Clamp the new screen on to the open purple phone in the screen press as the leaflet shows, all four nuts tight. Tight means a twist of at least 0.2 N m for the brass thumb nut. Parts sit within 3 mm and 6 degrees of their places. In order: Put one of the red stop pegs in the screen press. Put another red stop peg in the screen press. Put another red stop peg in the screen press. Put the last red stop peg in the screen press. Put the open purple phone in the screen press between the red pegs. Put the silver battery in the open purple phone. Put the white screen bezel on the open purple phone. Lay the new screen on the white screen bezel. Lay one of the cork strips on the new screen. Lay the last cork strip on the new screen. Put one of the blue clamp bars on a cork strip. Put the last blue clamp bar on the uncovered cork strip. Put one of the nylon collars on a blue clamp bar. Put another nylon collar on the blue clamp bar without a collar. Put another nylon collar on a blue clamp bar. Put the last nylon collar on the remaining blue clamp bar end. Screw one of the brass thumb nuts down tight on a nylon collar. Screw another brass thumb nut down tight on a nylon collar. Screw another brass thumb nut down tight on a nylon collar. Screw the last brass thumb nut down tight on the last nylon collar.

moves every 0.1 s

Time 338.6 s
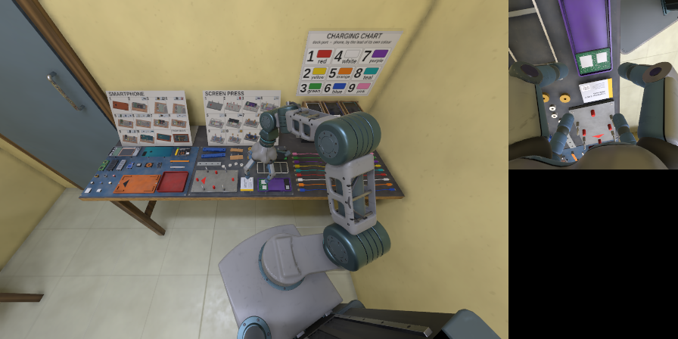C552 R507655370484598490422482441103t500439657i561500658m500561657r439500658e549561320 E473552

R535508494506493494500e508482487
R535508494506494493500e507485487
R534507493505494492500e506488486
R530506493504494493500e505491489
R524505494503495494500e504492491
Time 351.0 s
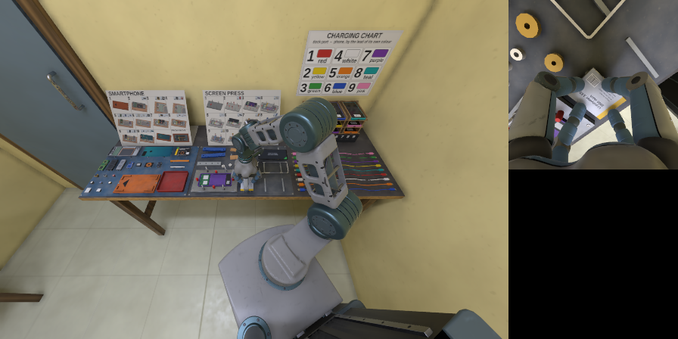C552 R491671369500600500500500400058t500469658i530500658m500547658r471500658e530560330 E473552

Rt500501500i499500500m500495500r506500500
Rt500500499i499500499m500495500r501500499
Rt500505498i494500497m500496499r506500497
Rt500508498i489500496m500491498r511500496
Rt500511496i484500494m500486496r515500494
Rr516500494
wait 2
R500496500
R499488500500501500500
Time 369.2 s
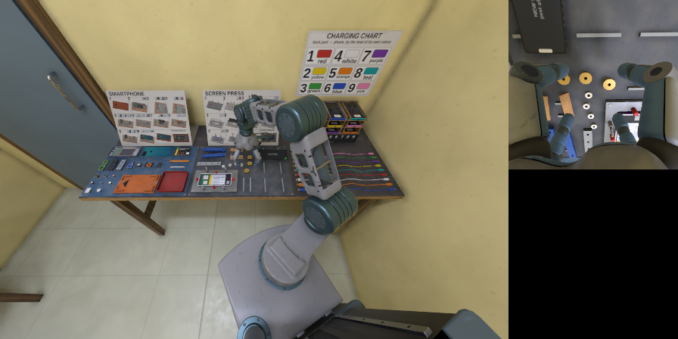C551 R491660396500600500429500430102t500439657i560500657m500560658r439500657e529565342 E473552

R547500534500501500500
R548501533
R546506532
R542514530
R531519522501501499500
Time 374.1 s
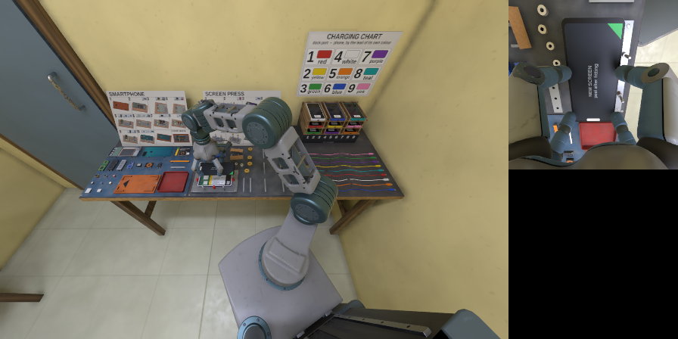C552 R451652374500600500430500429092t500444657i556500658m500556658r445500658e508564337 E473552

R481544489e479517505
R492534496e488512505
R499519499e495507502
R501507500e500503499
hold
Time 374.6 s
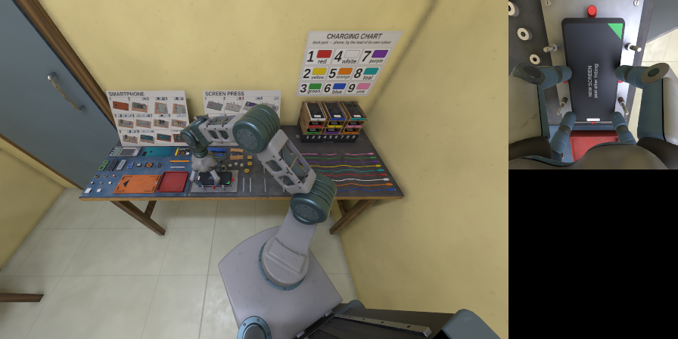C552 R446667371500600500430500429092t500444657i556500658m500556658r445500658e502570339 E473552

hold
hold
R500501501
R500502501500499500500
R500503501
R500503500
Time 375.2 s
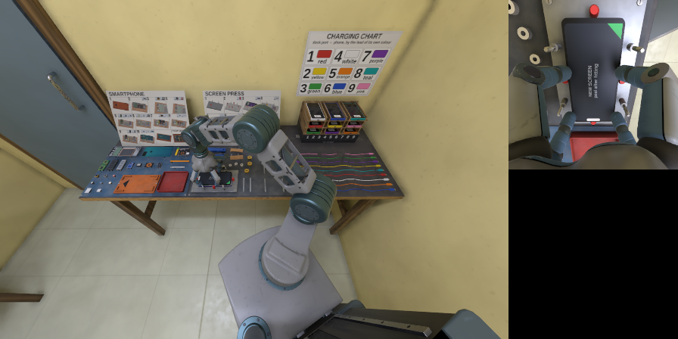C552 R446667372500600500430500428092t500444657i556500658m500556658r445500658e502570339 E473552

R500504500
R500504500
R500504500
R500503500
R501502500
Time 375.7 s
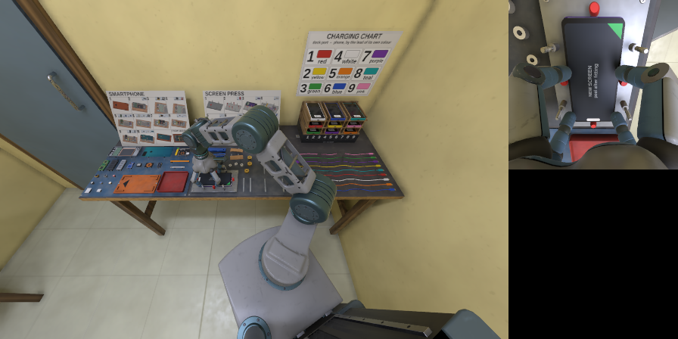C552 R446669372500600500430500428092t500444657i556500658m500556658r445500658e501571339 E473552

hold
hold
hold
Rt500509499
Rt500506500i490500499m500490499r510500499
Rt500501500i497500500m500497500r502500500
Rt500497500i502500500m500502500r497500500
Ri503500500m500503500
Rt500497500m500504500r496500500
Rm500502500r498500500
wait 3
R500498500
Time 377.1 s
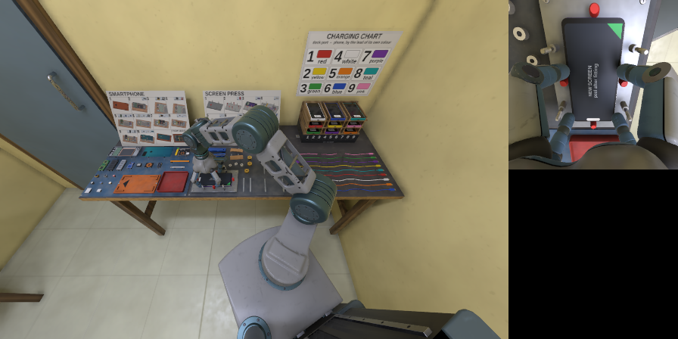C552 R446670372500600500430500428098t500441657i558500658m500559658r441500658e501571339 E473552

R500491500
R500483500
R500478500
R500479500
R499487500
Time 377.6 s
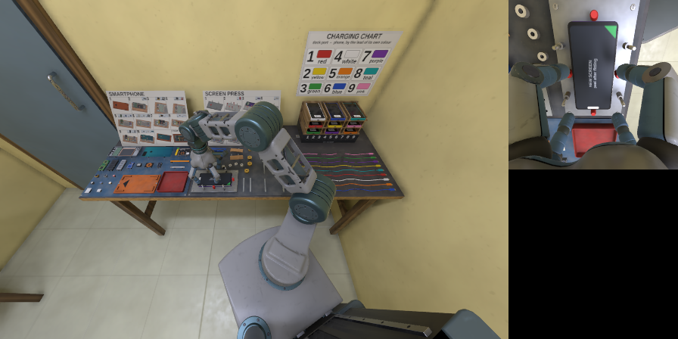C552 R446661372500600500430500428098t500441657i558500658m500559658r441500658e503568338 E473552

R500496500
hold
hold
R504500508500501500500t500506500i494500500m500494500r506500500
R510500518t500512500i488500500m500488500r512500500
R519500533500502500500t500512500i488500500m500488500r512500500
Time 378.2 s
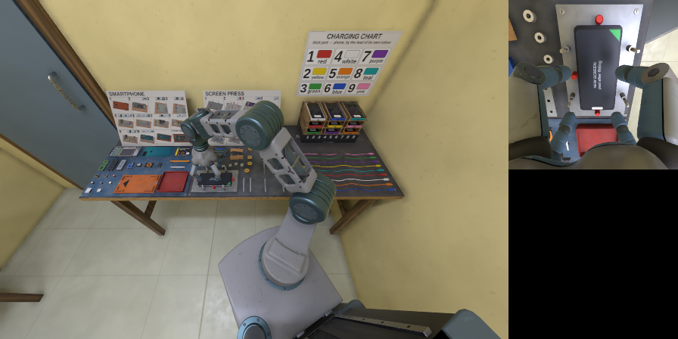C552 R448660375500600500430500429088t500447657i554500658m500554658r446500658e504568340 E473552

R527500546500503500500t500512500i488500500m500488500r512500500
R532500555500504500500t500512500i488500500m500487500r512500500e513511524
R533500558500504500500t500512500i488500500m500487500r512500500
R534500559500504500500t500512500i488500500m500487500r513500500
R533502558500503500500t500511500i488500500m500488500r512500500
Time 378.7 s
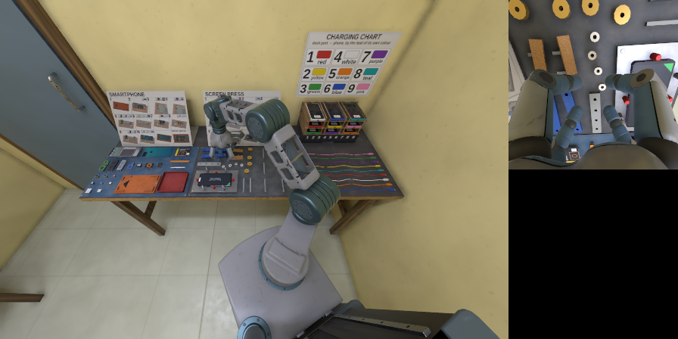C551 R462661400500600500426500433053t500464657i537500658m500537658r462500658e510573353 E473552

R531508555501503500500t500507498i488500496m500488496r512500496
R528514549501503500500t500503500i496500500m500496500r504500500
R518518532t500508497i488500495m500488495r512500495
R509518515501501500500t500516493i477500489m500476489r524500489
R502510504t500502499i497500499m500496499r503500499
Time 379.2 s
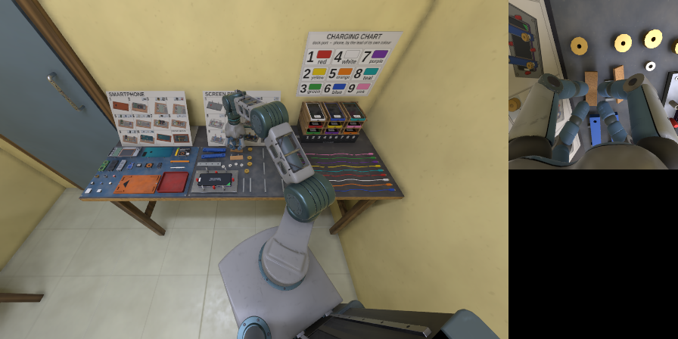C552 R476668424500600499423499436017t500480654i517500653m500517653r483500653e512582365 E473552

R500504501t500493504i509500505m500510505r490500505
Ri514500507
hold
R499500500t500497500i505500501m500506501r495500501
R499504500
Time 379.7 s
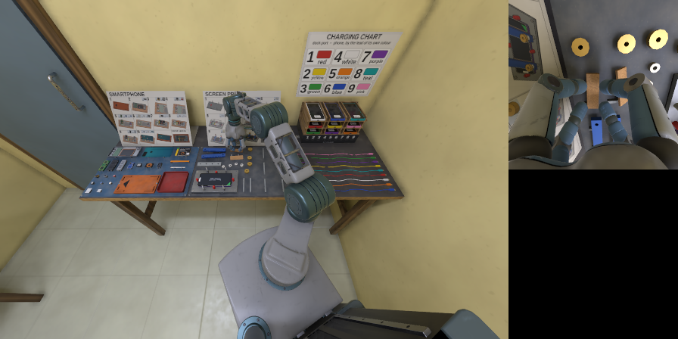C552 R476669424500600500423500437034t500473658i526500657m500526658r473500658e512582365 E473552

R499509500t500498500m500502500e499507502
R500511500e500509502
R501510500
R500506500
hold
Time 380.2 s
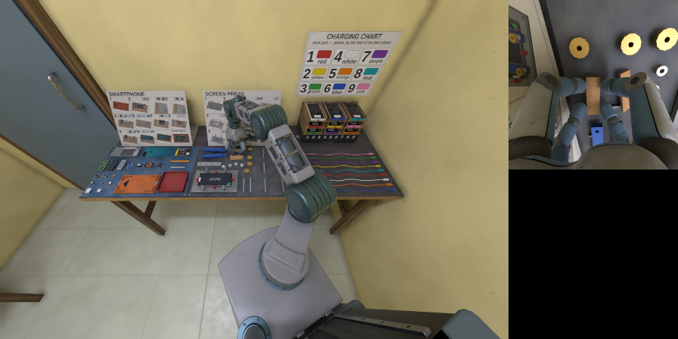C552 R476673425500600500423500437038t500472658i528500657m500528658r471500657e511585366 E473552

hold
hold
Rt500505500i495500500m500495500r505500500
hold
Rt500505500m500495500r505500500
Rt500505500i495500500m500495500r505500500
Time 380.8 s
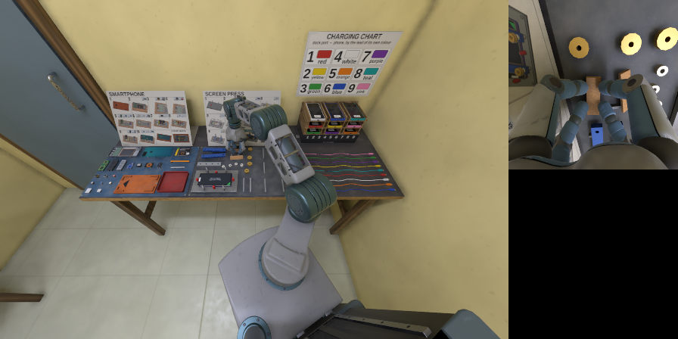C552 R476673425500600500423500437028t500477658i524500657m500524658r476500657e511585366 E473552

Rt500505500i495500500m500495500r505500500
Rt500506500i495500500m500494500r505500500
Rt500506500i495500500m500494500r505500500
Rt500502499i498500499m500498499r502500499
Rt500505497i493500497m500493496r506500497
Rt500507495i489500494m500489494r510500494
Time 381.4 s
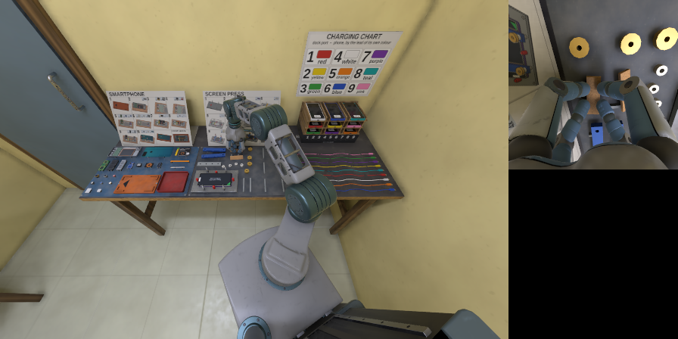C551 R476673425500600500423500437021t500480658i521500658m500520658r479500658e511585366 E473552

Rr510500495
hold
R500497500
R500489500
R500473499500501500500
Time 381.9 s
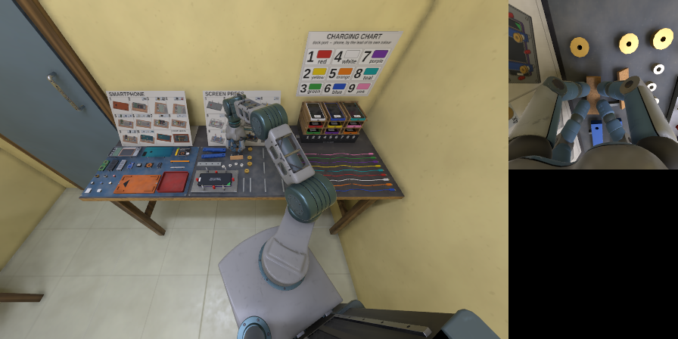C552 R476671424500600500423500437021t500480657i521500658m500520658r479500658e512584366 E473552

R499456497500503500500
R496451485500512499500
R492458466500525499500
R488471451500537500500
R487484444499543500500
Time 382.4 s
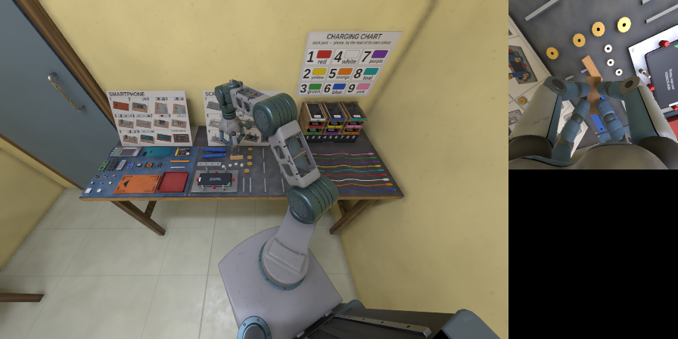C551 R472649409500600501404500474021t500480657i521500658m500520658r479500658e514570355 E473552

R486494442499545500500e508482466
R486500441499545500500
R487505441499545500500
R486512441499545500500
R488523449499540500500
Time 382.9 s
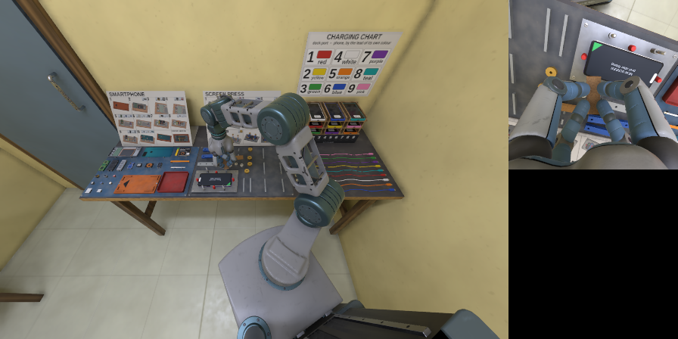C552 R465652378500600501415500553021t500480657i521500658m500520658r479500658e517561337 E473552

R492536461499529500500
R495540477499517500500
R497532490499507501500
R499519498
hold
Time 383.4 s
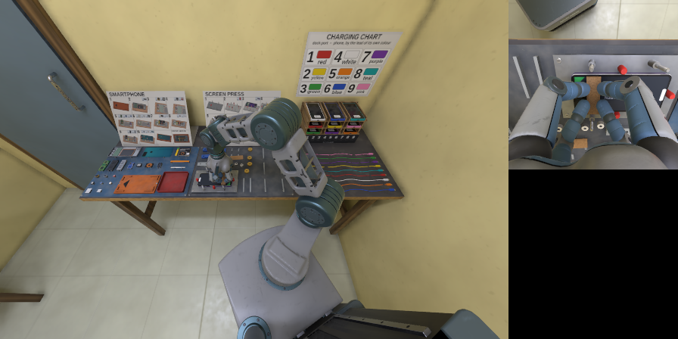C552 R463667370500600500428500570021t500480657i521500658m500520658r479500658e513564335 E473552

R501501501500500500500
hold
R500500500
R500501500
R501502501
R502503501500499500500
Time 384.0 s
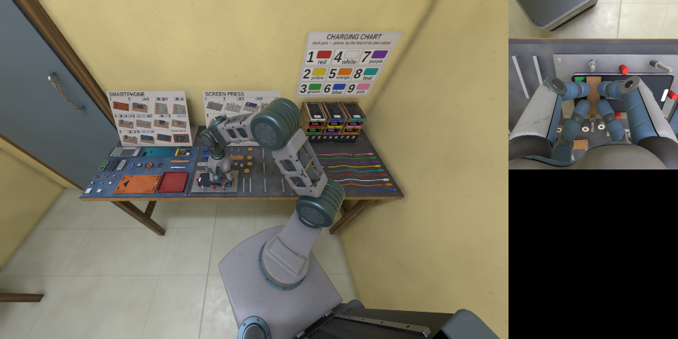C552 R463668370500600500428500570021t500480657i521500658m500520658r479500658e513564336 E473552

R502504500
R501503500
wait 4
Rt500506498i491500496m500491496r509500496
Rt500501499i497500498m500497498r503500498
Rt500495500i503500499m500504499r496500500
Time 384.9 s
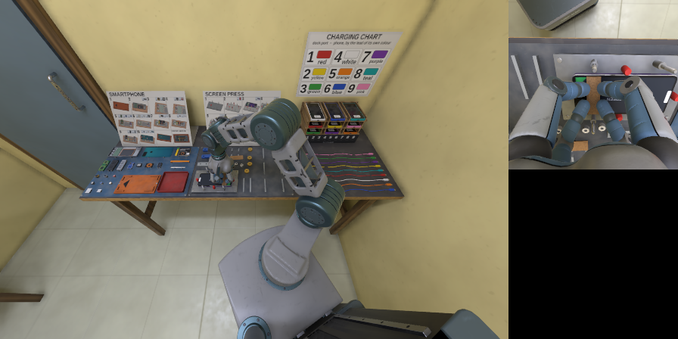C552 R464669370500600500428500569021t500480657i521500658m500521658r479500657e513564336 E473552

Rt500493500i506500500m500506500r494500500
Rt500493500m500507500r493500500
Rt500497500m500504500r496500500
hold
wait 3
R500495500
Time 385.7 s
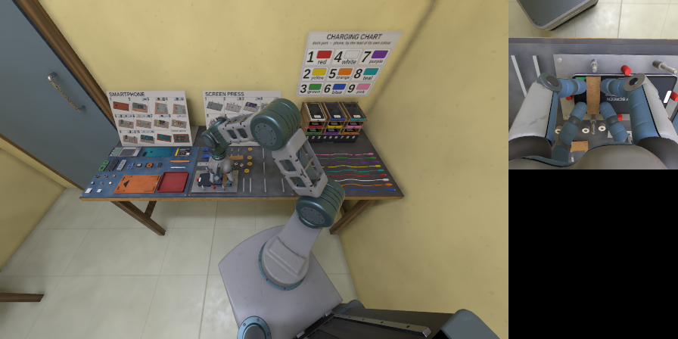C552 R464669370500600500428500569034t500473657i527500658m500527657r473500657e513564336 E473552

R500488500500501500500
R502480508500509500500
R506474522500521500500
R510477535500532500500e508503511
R512488541500539500500
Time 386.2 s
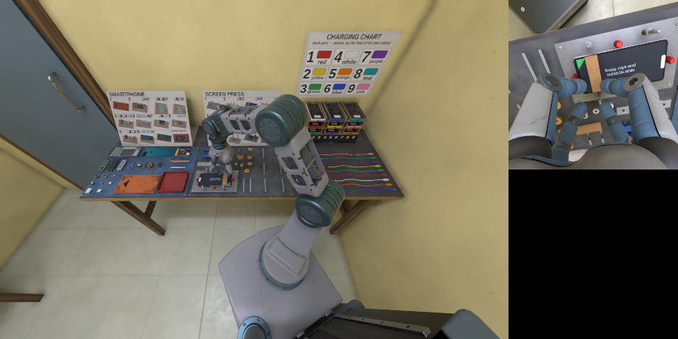C552 R465660376500600500444500583034t500473657i527500658m500527657r473500657e517563337 E473552

R514496544500543500500
R513499544500543500500
R513501544500543500500
R513502544500543500500
R512508543501541500500
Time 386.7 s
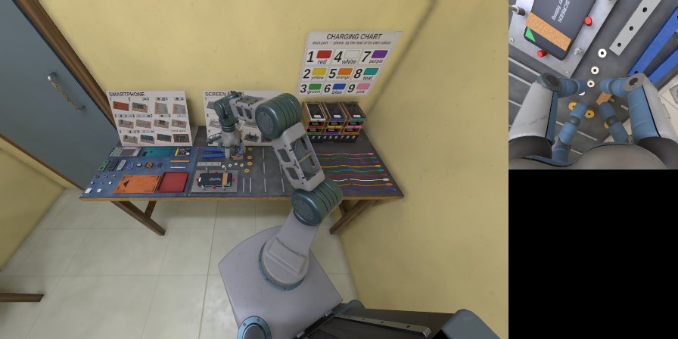C552 R473658402500600499527501596034t500473657i527500658m500527657r473500657e516568350 E473552

R511518540501538500500
R509523530501529500500e496521522
R505523515501515500500
R502516504501505500500
R499507500
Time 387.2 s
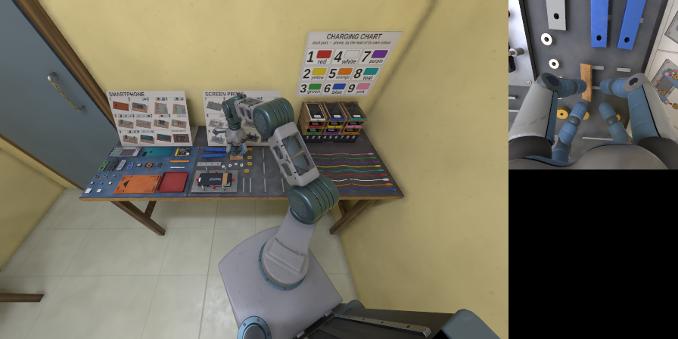C551 R477668415500600499564500576034t500473657i527500658m500527657r473500657e514576359 E473552

hold
hold
hold
R501500495
R501501489
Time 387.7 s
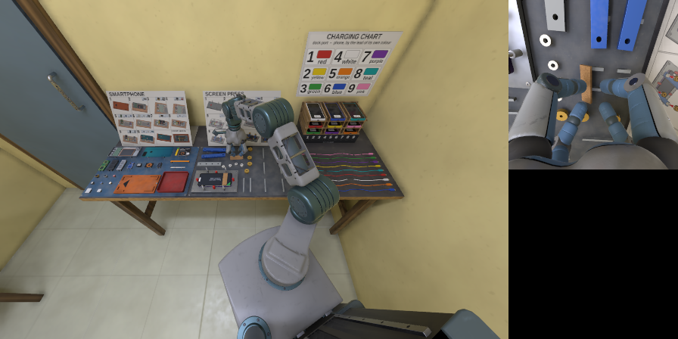C552 R477668414500600500564500577034t500473657i527500658m500527657r473500657e514576359 E473552

R502503481
R502505477500501500500
R502508482
R501508491
R500507500
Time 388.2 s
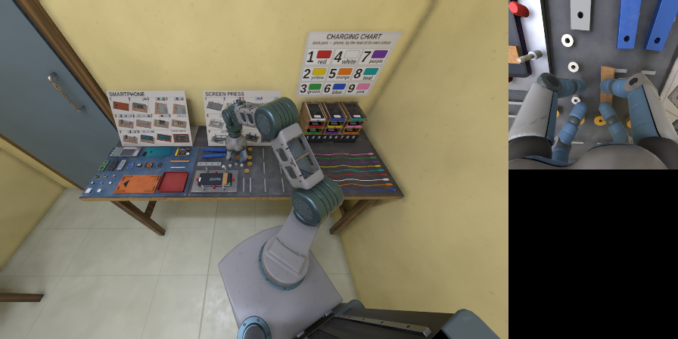C551 R477671406500600500565500576034t500473657i527500658m500527657r473500657e516573354 E473552

R499503505
R499500507
R499500508
R500501508
R499501508
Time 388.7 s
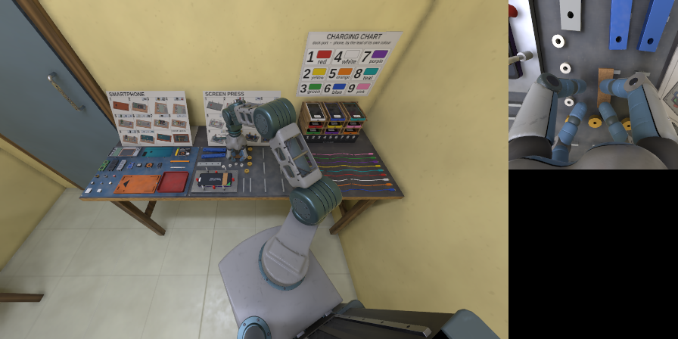C552 R477672409500600500565500576034t500473657i527500658m500527657r473500657e515575357 E473552

R500500507
R500500506i501500500
R499498504
R499496502i501500500
R500493502
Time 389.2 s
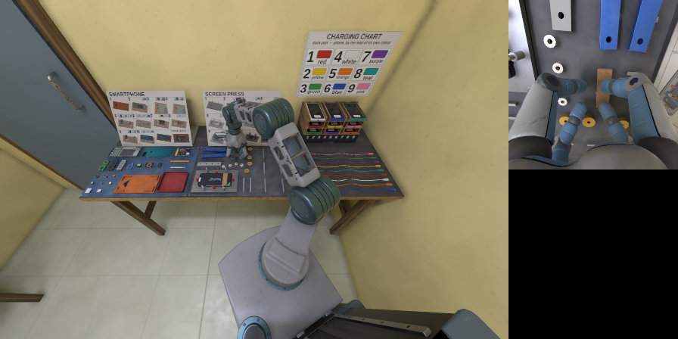C552 R477671412500600500565500576034t500473657i527500657m500527657r473500657e514575358 E473552

R500491504
R499492508
R499495511
R499498509
hold
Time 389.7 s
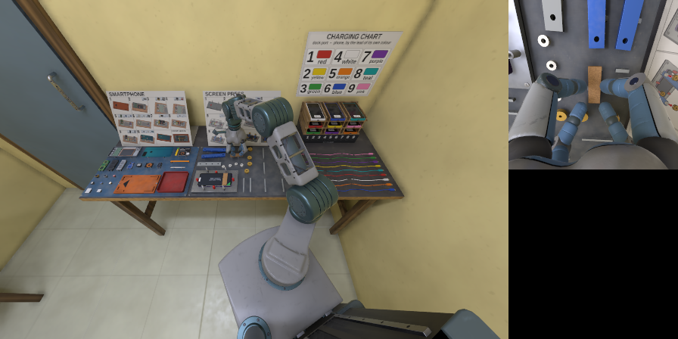C552 R476668415500600500565500576034t500473657i527500657m500527657r473500657e513576360 E473552

hold
hold
R501505501500501500500
R501510501500502500500
R501512501
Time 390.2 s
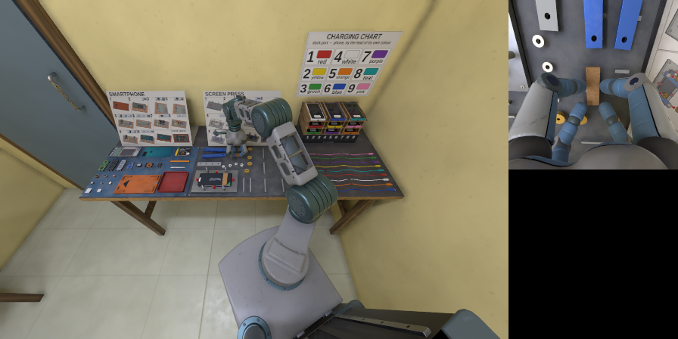C552 R477671416500600500566500575034t500473657i527500657m500527657r473500657e513577360 E473552

R500511500
R500507500
hold
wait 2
Rt500504500i495500500m500496500r505500500
hold
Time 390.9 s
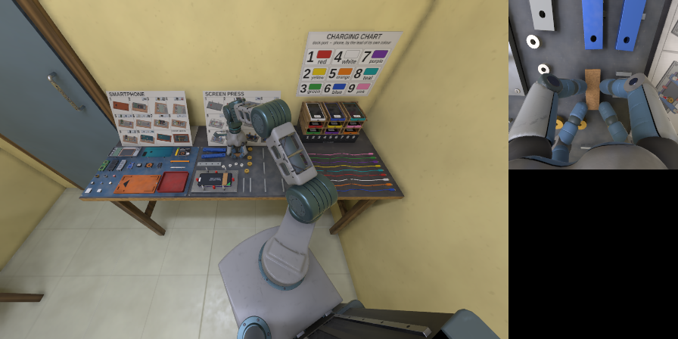C552 R477673416500600500566500575031t500475657i525500657m500525657r475500657e513578361 E473552

Rt500505500i495500500m500496500
Rt500505500i495500500m500496500r505500500
Rt500505500i495500500m500496500r505500500
Rt500505500i495500500m500495500r505500500
Rt500501500i494500500m500495500r505500500
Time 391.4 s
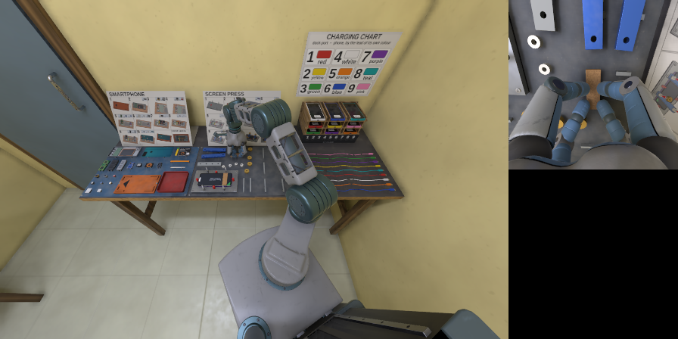C551 R477673416500600500566500575022t500480658i521500659m500521658r480500658e513578361 E473552

Rt500503498i496500498m500497498r504500498
Rt500506497i491500495m500492496r508500496
Rt500507496i489500494m500491495r510500494
Rr510500495
Rt500507497
R500497500
R500488500e503498497
R499473499500499500500e505492493
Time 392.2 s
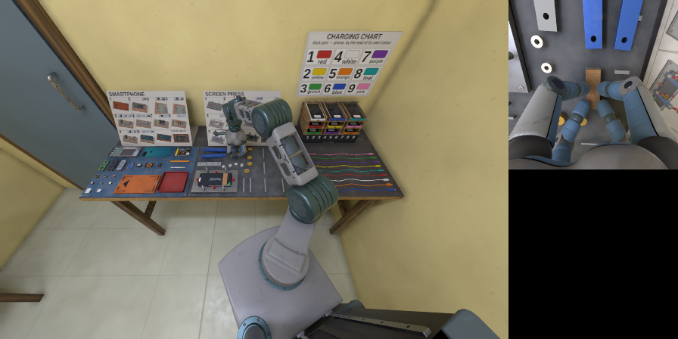C552 R477669416500600500566500575022t500480658i521500658m500521658r480500658e513577360 E473552

R498456497500497500500e505483489
R489451487500487500500e501480485
R475458473500472500500e496482479
R466472462500461500500
R461486456499456499500
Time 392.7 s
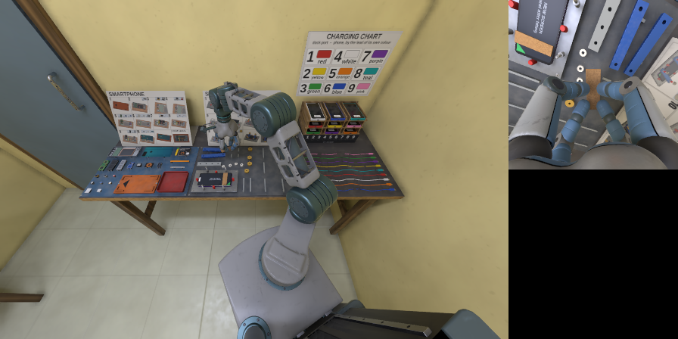C551 R466649404500600501527499596022t500480658i521500658m500521658r480500658e513568351 E473552

R460495455499455499500
R460499455499454500500
R461504455500454500500
R461510456500454500500
R466522461499460500500e480507490
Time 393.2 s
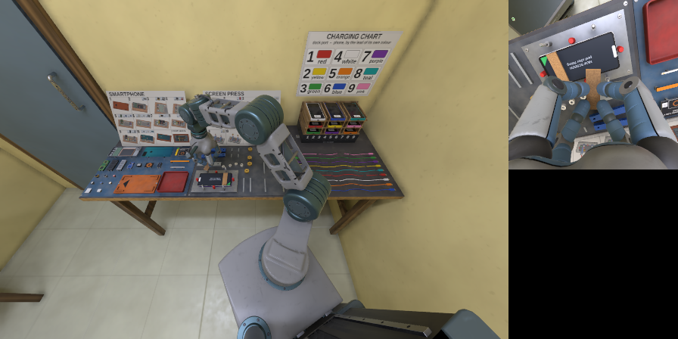C551 R445652380500600501446500584022t500480658i521500658m500521658r480500658e504565342 E473552

R474537471499470500500e482516495
R485540483499482501500e486516500
R494532492500492501500
R499519498
R501508501
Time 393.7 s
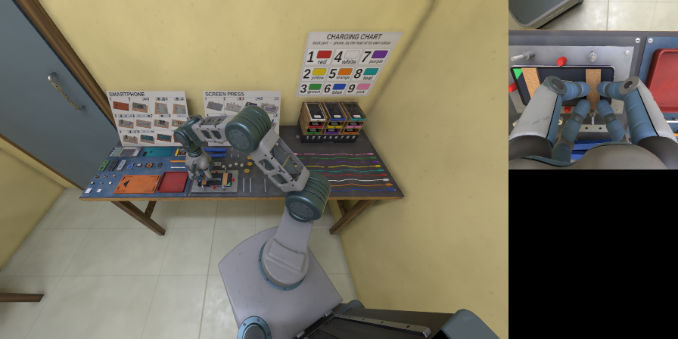C552 R439668373500600500428500570022t500480658i521500658m500521658r480500658e496572341 E473552

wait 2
R500499500
hold
R500500500
R500501500
R500502499
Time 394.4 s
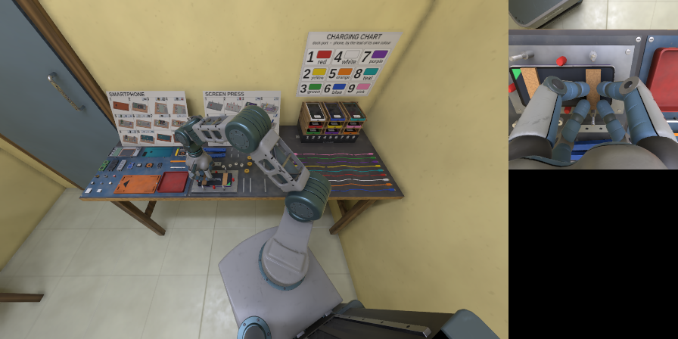C552 R439668373500600500429500570022t500480658i521500658m500521658r480500658e497572341 E473552

R500503499
R500504500
hold
R500501500
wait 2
Rt500506497i491500495m500492496r509500496
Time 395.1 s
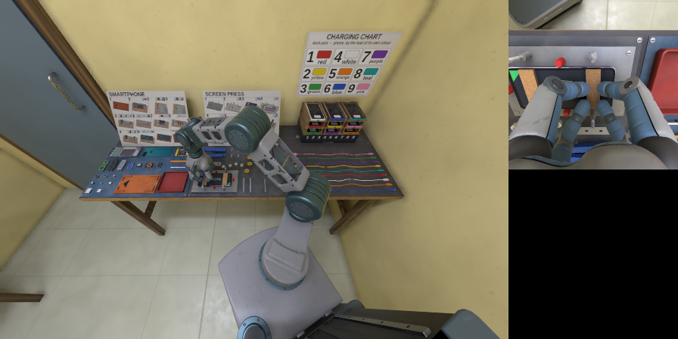C552 R439669373500600500429500570022t500480658i521500658m500521658r480500658e496572341 E473552

Rt500502499i497500498m500497498r503500498
Rt500497499i503500499m500503499r497500499
Rt500495500i505500500m500505500r495500500
Rt500494500i506500500r494500500
Rt500497501i503500501
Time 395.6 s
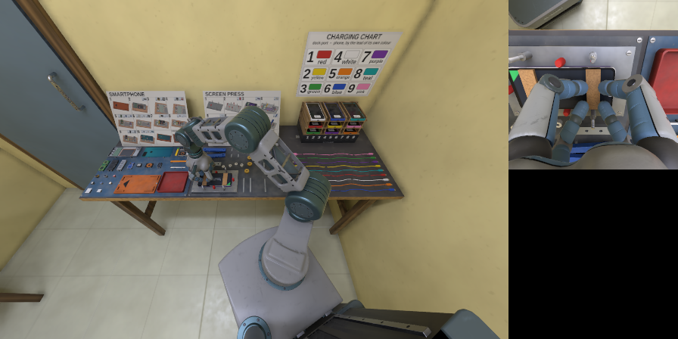C552 R439669373500600500429500570029t500476657i524500657m500524657r477500657e496572341 E473552

Ri501500500r498500500
R500499500
R500495500
R500488501500501500500
R501481508500508500500
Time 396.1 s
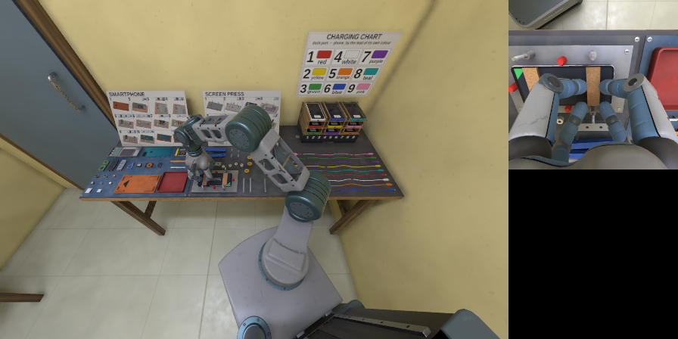C551 R439666373500600500430500571032t500474658i525500657m500526657r474500657e497571341 E473552

R502475520500521500500
R502477530500532499500
R502486536500538499500
R503496539500541500500
R504500540500541500500e495514521
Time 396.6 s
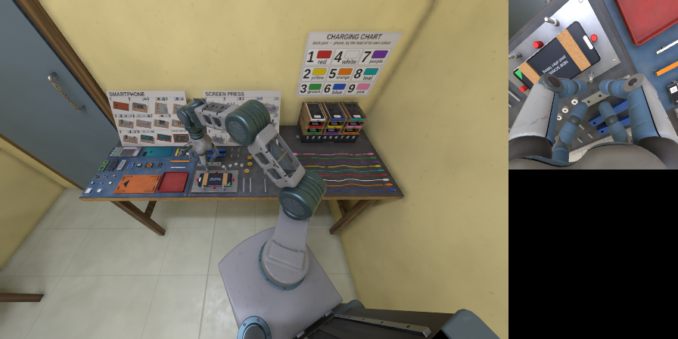C552 R441658391500600500486500599032t500474658i526500657m500526657r474500657e496572348 E473552

R504500540500541500500
R503500539501542500500
R503504538501541500500
R504511537501539500500
R503516529501530500500
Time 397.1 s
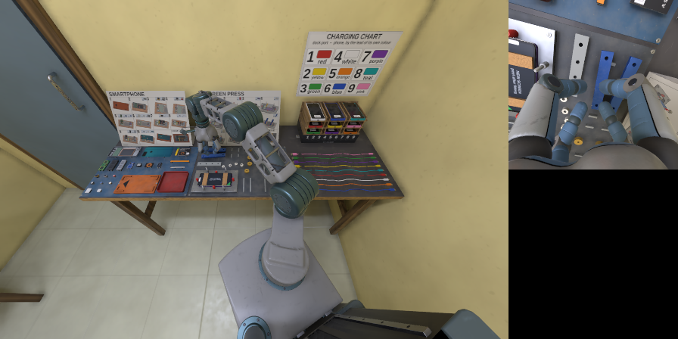C552 R443661411500600499556500583032t500474658i526500657m500526657r474500657e492579359 E473552

R501518516501516500500
R500514505501506501500
hold
hold
hold
